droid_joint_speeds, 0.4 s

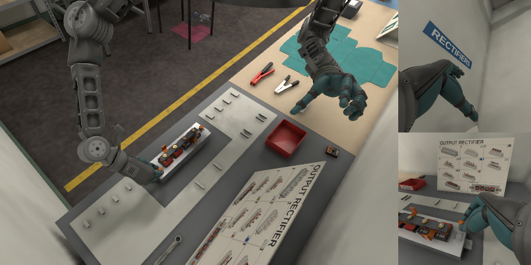R joints 34 50 -64 65 124 -58 -58, 445 -280 77, -43 35 -83, 63 78 1, 2, tips 15 35 125, 16 59 126, 7 45 63, -10 43 56. L joints -25 3 -15 134 33 -1 7, 460 93 445, 77 -62 -15, -50 -44 -75, 96, tips 15 12 123, 21 -106 124, 4 -106 125, -13 -107 122. Torso joints 536. Base. Camera 800 -137 805, -58 -2 -81, -7 100 3

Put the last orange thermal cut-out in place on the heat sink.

[-0.30, 0.04, 0.24, -0.17, 0.53, -0.11, 0.13, 1.00, 0.000, 0.000, 0.000, 0.000, 0.000, 0.000, 0.000, 0.000, 0.000, 0.000, 0.000, 0.000, 0.00, 0.00, 0.00, 0.00, 0.00, 0.00, 0.00, 0.00, 0.000, 0.000, 0.000, 0.000, 0.000, 0.000, 0.000, 0.000, 0.000, 0.000, 0.000, 0.000, 0.000, 0.000, 0.000, 0.000]
